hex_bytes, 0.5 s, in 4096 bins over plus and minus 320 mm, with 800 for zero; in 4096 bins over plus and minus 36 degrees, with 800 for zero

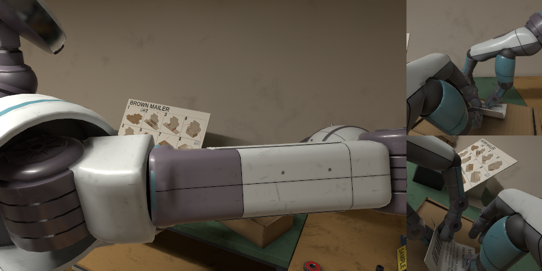R 195 528 956, -15 96 22, -54 -27 80, 30, tips 22 33 153, 30 84 155, 6 84 155. L 150 520 897, 62 74 26, -13 42 -90, 2, tips 22 -48 151, 30 -69 152, 6 -72 153. Base. Camera 1470, 1 34 94, 100 -3 0

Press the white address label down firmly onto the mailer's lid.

800800800800800800A947FF7FA7FD8008008008008008007FD7F980C800800800FC78007EE8007FD805802800804801800800800
